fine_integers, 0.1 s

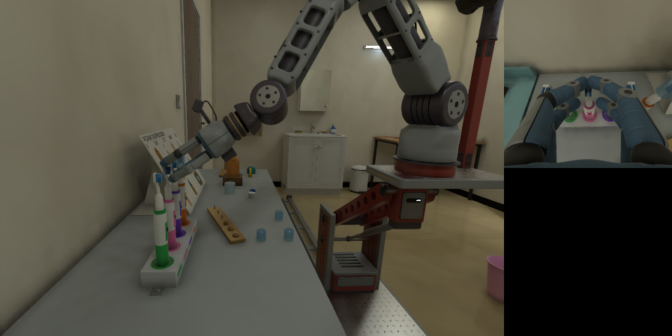R 438 -715 223, 0 -83 -56, -100 1 -1, 0, tips 18 -6 146, 18 7 147, -18 20 147, -18 -20 147. Camera 1013 -575 347, -98 6 -21, 5 100 2
43753,-71472,22307,16216,-16383,8752,0,1779,-604,14620,1842,682,14682,-1842,1965,14662,-1842,-2004,14656

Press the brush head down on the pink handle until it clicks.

43748,-71502,22908,16259,-16416,8736,0,1837,-509,14566,1842,451,14631,-1842,1954,14667,-1842,-1994,14661
